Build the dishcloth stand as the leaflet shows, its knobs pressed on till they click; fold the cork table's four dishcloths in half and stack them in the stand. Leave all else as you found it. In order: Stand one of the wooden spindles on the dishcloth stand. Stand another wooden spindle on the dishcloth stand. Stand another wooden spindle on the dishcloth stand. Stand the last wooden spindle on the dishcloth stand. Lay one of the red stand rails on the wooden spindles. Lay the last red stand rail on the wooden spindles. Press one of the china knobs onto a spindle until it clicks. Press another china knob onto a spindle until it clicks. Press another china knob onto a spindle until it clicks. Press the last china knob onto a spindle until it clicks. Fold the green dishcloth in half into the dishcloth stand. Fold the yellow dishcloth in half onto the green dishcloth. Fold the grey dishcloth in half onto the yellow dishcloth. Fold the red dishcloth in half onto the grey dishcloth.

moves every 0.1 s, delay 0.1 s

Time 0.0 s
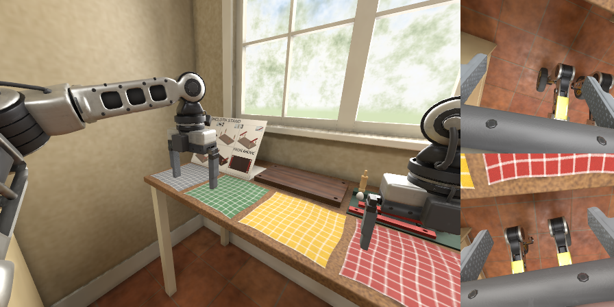C517 R570564305500600500585500448110e603520242 L476552352500600500585500448110e417511313 E532517

hold
E490503
E466510
E433519
E401528
E380534
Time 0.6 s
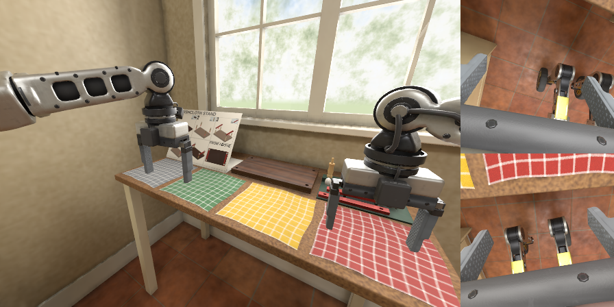C521 R549563319500600500595500469110e597518266 L447550343500600500595500469110e399510291 E518521

E376535
E388532
E416524
E451514
hold
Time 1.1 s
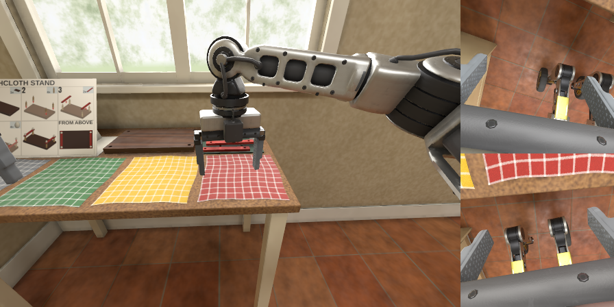C530 R493559332500600500597500523110e561514311 L393547299500600500597500524110e379506229 E486530

hold
hold
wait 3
E503501
E519504
E545510
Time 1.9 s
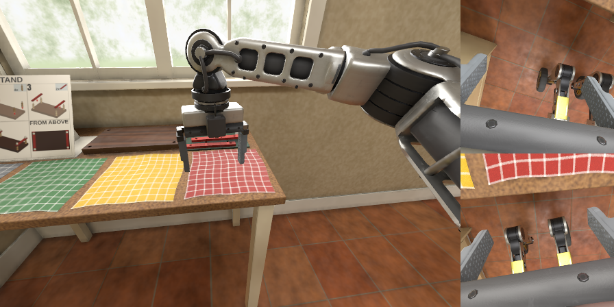C531 R491558332500600500597500525110e560514312 L392546297500600500597500525110e379505227 E485530

E577518
E607525
E631531
E646534
E652535
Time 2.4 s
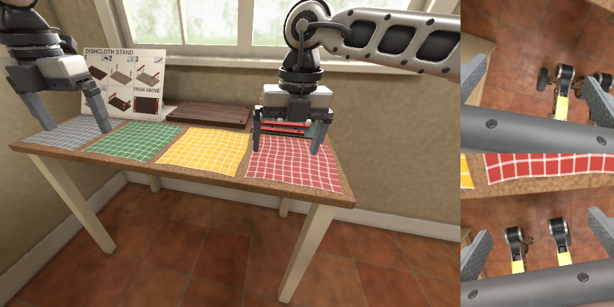C537 R543556323500600500597500475110e594511273 L440544340500600500597500476110e395503286 E514537

E646534
E631531
E607525
E576518
hold
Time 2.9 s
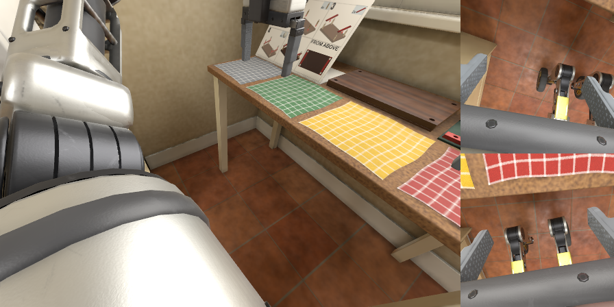C547 R596552270500600500556500417110e601507199 L530540352500600500556500417110e460499341 E556547

hold
hold
hold
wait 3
E497501
E480507
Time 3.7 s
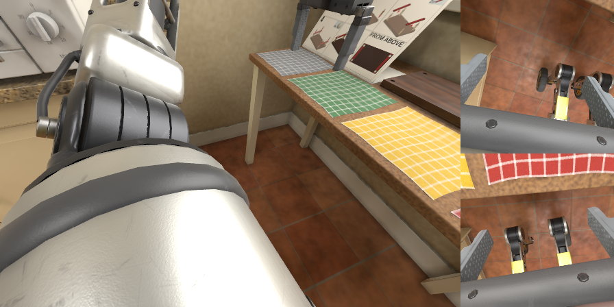C549 R600551261500600500547500412110e597507189 L543539349500600500548500412110e472498345 E562548

E451516
E417528
E387538
E367545
E359547
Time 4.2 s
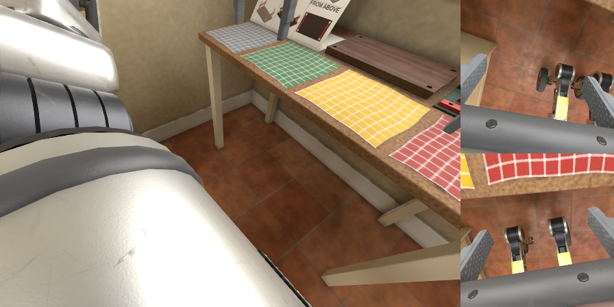C554 R586549291500600500572500430110e604505222 L505537357500600500572500430110e438496333 E545554

E364545
E383539
E412529
E448518
hold
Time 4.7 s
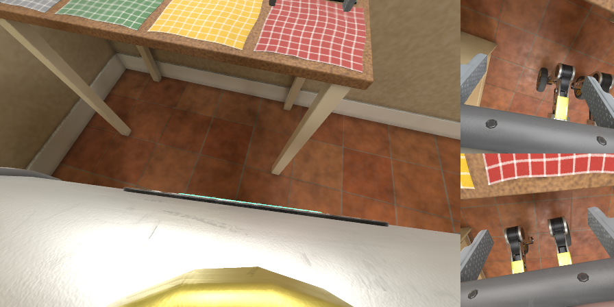C568 R523544337500600500600500495110e583500297 L418532333500600500600500495110e385491270 E503568

hold
hold
hold
hold
hold
R501498501501500500500 L500499500502499500500
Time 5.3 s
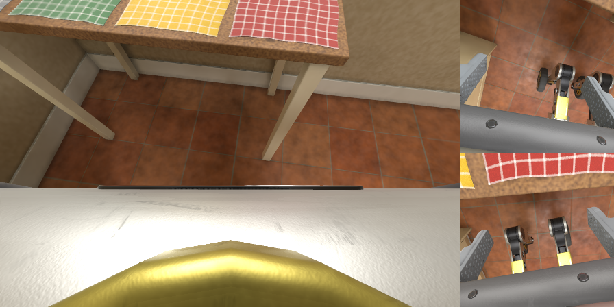C569 R518544338500600500600500500110e579500302 L413532329500600500600500501110e383491265 E500569

R502497502503500500500 L500498501504498501500
R504494502505500500500 L500496502506497501500
R505492503506500500500 L500495502508496502500
R506490505508500500500 L499494502510495502500
R507490505510500500500 L499493503512494502500
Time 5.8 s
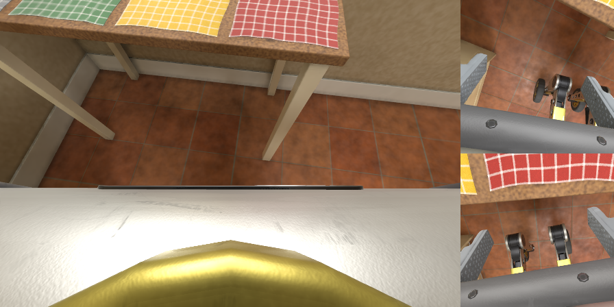C569 R520541340500600510600500500110e582498300 L413530330497599513600502507110e381492261 E500569

R507489505510500500500 L499492503512493503500e493508492
R507488505510500500500 L499491503512493503500
R507488506510500500500 L498492503512493503500
R508488506510500500500 L499492503513493503500
R508488506510500500500 L499492503513494502500
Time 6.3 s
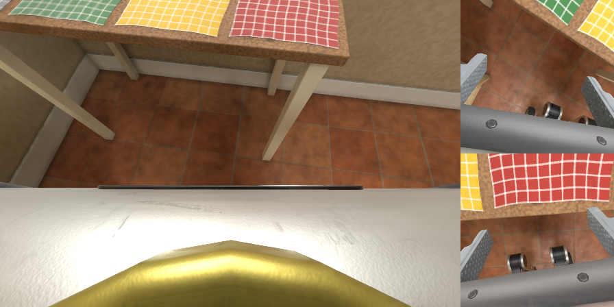C569 R524534343500596529600500500110e588495296 L412525331488593535598505522110e378495256 E500569

R507488505510500500500 L499492502512494502500e495509496
R507487505509500500500 L498491502512493503500
R508488505509500500500 L498491503512493503500
R508488505510500500500 L499491503513494503500
R507488505510500500500 L499491502512494503500
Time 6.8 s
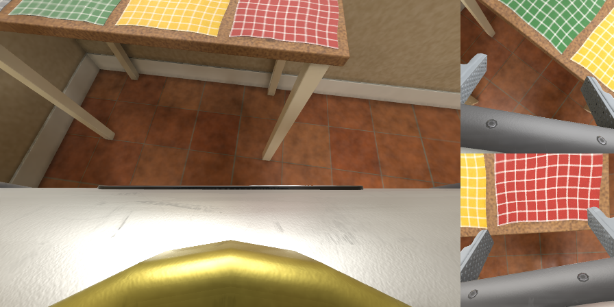C569 R528527346500589547600500501110e593493292 L411520333478581554594503534110e376498254 E500569

R506489505508500500500 L498492501510494502500
R505491504507500500500 L499493501509495502500
R504494502506500500500 L499495501507497502500
R503496502504500500500 L499496501505498501500
R501498501
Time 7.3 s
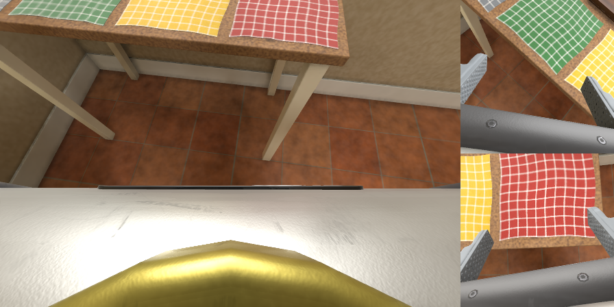C569 R531523348499582557600500501110e596493289 L411517333470571564591500542110e375499253 E500569

hold
hold
E500497
E502482
E505453
E509419
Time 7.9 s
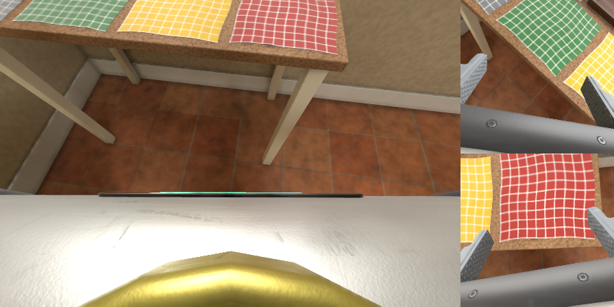C567 R531523347500582557600500500110e597494288 L411517333470571564591500542110e375500253 E500566

E512392
E514380
E513385
E511407
E507441
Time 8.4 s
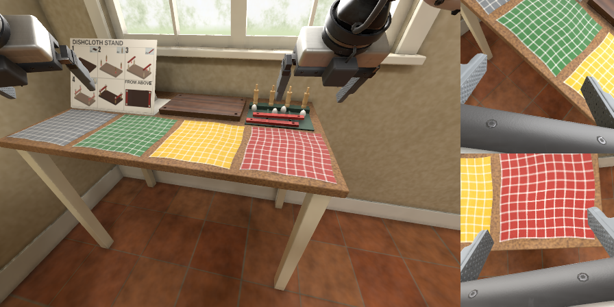C531 R540537337504582557600500493110e600507274 L419531332475571566594500535110e377513255 E504531

hold
hold
hold
hold
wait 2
L502501500500502501500
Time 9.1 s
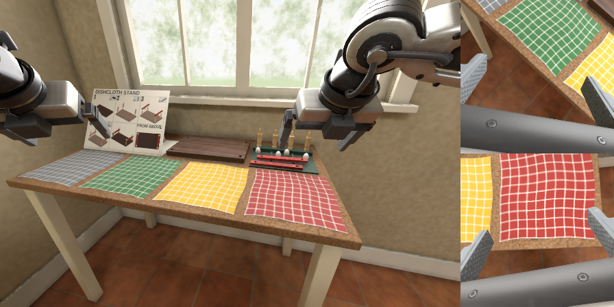C526 R541539336505582557600500491110e601510272 L420533333476571566594500534110e377516256 E505525

L504503499499505502500
L505505499498508502500
L506506498498511503500
L509507497497514504500
L511508497497516504500
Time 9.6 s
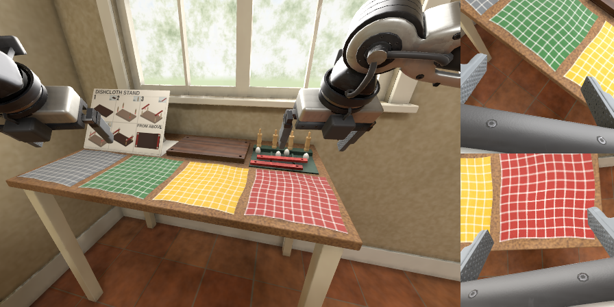C526 R541539336505582557600500491110e601510272 L423536333483572568598505520110e376518255 E505525

L511509497497517504500
L510509497496517505500
L510508497497517505500
L511508497497517505500
L511509496496517505500
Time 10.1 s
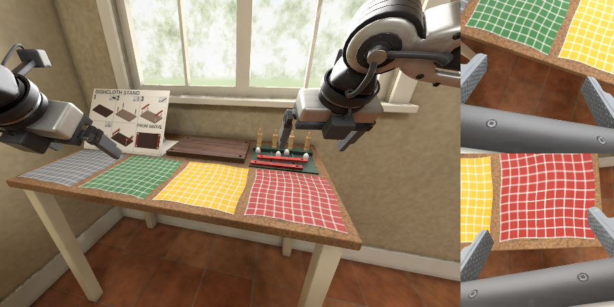C526 R541539336505582557600500491110e601510272 L429540331498575566598514487110e375522254 E505525

L511509496496516504500e499501498
L510509496497516504500e499501497
L510508496497517505500
L510509496497517505500
L511509496497517504500
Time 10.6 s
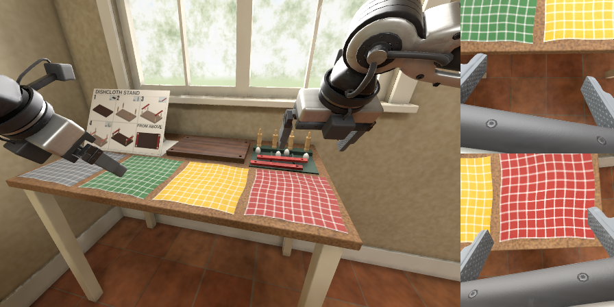C526 R541539336505582557600500491110e601510272 L435545329511580559587521455110e374523254 E505525

L510509495496517504500
L510508495496517505500
L510509496497517505500
L510509496497517505500
L509509495496517505500
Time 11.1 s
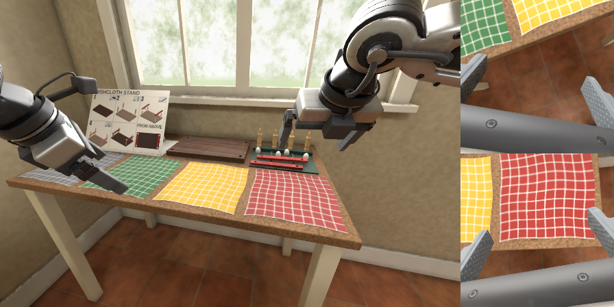C526 R541539336505582557600500491110e601510272 L440550326521584550568524431110e375523255 E505525

L510509495496517505500
L510509495497517505500e503494505
L509509495497517504500e504493505
L509509495497516504500
L509509495496516505500
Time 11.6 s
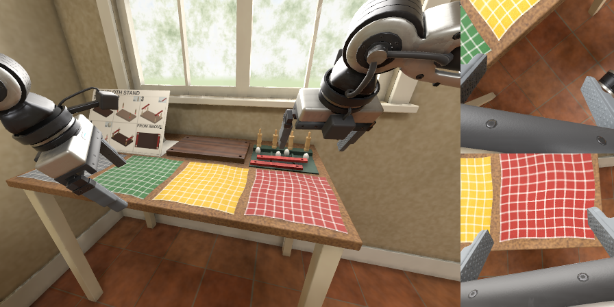C526 R541539336505582557600500491110e601510272 L445555324527589536539524411110e377521258 E505525

L509508495496517505500
L509509495497517505500
L508509495497517504500
L508509495497517504500
L508509495497517505500
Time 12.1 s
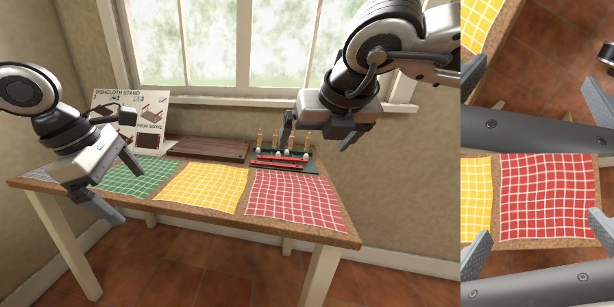C526 R541539336505582557600500491110e601510272 L450560321528594521506520402110e380518264 E505525

L508508495496517505500
L509508495496517505500e510492512
L508509495497516505500e511492512
L508509495497516505500
L507508495497517505500
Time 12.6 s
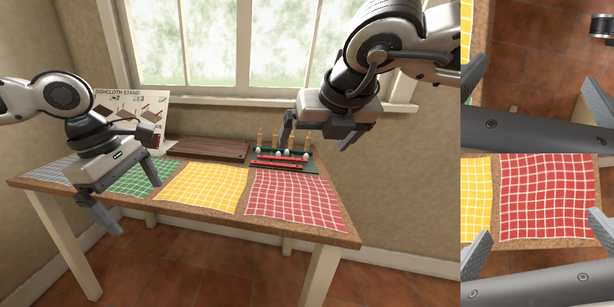C526 R541539336505582557600500491110e601510272 L455565318522597505470512405110e386514272 E505525

L507508495497517504500
L507508495497516504500
L507507496497514504500
L506506497497512504500
L503505498498509503500
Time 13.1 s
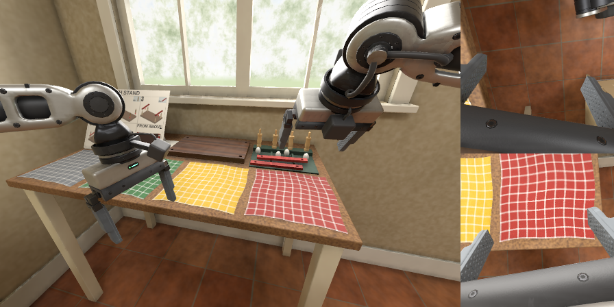C526 R541539336505582557600500491110e601510272 L459569315514599493442503418110e392513279 E505525

L502503499499506501500e505496503
L501501499
L501500500500501500500
L500500500
hold
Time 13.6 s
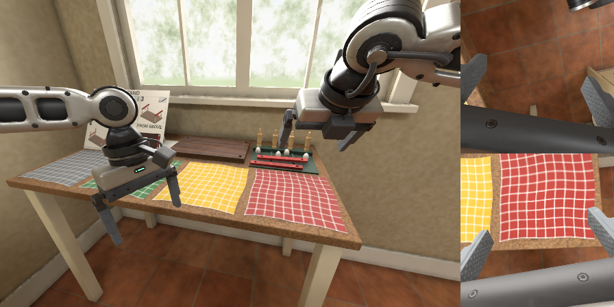C526 R541539336505582557600500491110e601510272 L460571315511599491436500423110e394512280 E505525

R501499500
R500495500e500493499 L500495500e500496500
R500488500e499485499 L500488500e500488500
R500480500e499480500 L500481500e500481500
R500475500e499478500 L500475500e501478500
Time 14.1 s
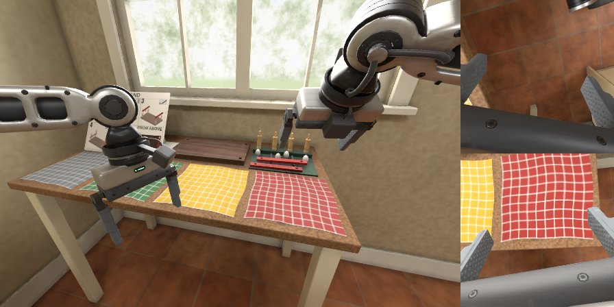C526 R541539336505582557600500491110e601509272 L460570315511599491436500423110e394512280 E505525

R500476500e499478500 L500475500e501478500
R500479500e499479500 L500478500e501479500
R500480500e499480500 L500480500e500480501
R500480500e500480500 L500481500e500480501
R500484500e500481501 L500484500e500481501
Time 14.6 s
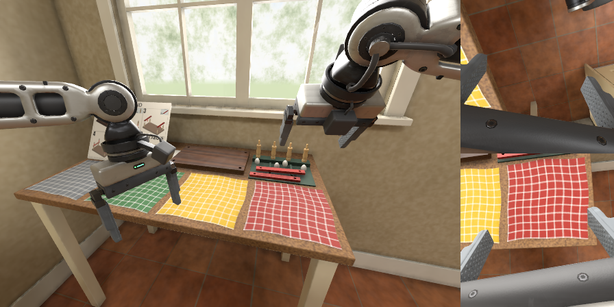C526 R541538336505582557600500492110e601508272 L460569315511599491436500423110e394512280 E505525

R500491500e501487501 L500491500e500487501
hold
hold
hold
L500499500
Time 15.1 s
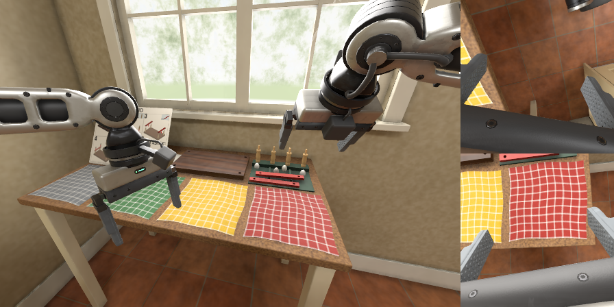C526 R541539336505582557600500491110e601509272 L460571315511599491436500423110e394513280 E505525

hold
hold
R500500500 L500501502501498501500
L500504504502496501500
L500506506504493501500e498507502
L499508509505490501500e497511503
